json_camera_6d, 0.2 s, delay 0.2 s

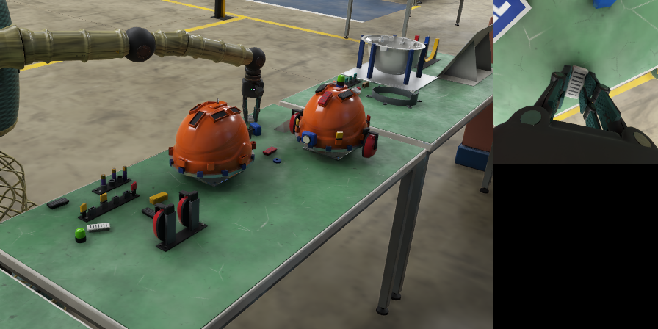R 16 -194 2375, -6 90 43, -99 -1 -10, 25. Base. Camera 875, 5 -90 -43
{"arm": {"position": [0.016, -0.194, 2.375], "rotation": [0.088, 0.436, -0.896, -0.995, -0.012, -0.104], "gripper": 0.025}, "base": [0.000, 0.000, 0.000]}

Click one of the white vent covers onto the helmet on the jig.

{"arm": {"position": [0.006, -0.213, 2.331], "rotation": [0.276, 0.390, -0.879, -0.960, 0.071, -0.270], "gripper": 0.000}, "base": [0.000, 0.000, 0.000]}
